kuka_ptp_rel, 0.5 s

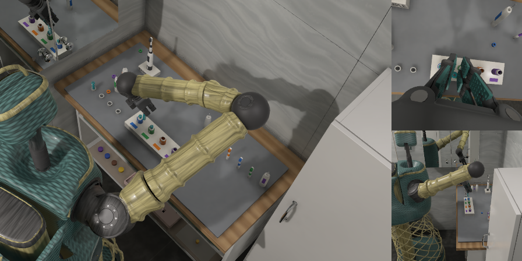R joints 122 29 63 132 84 78 -55, 581 -44 173, 37 -17 -91, -43 -90 -1, 12. Torso joints 575. Base. Camera -406 -568 1688, 54 17 -82, 47 -88 13

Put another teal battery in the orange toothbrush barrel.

PTP_REL {A1 1.50, A2 8.51, A3 -5.58, A4 5.73, A5 -3.55, A6 3.41, A7 8.65}
GRIP(0.0)
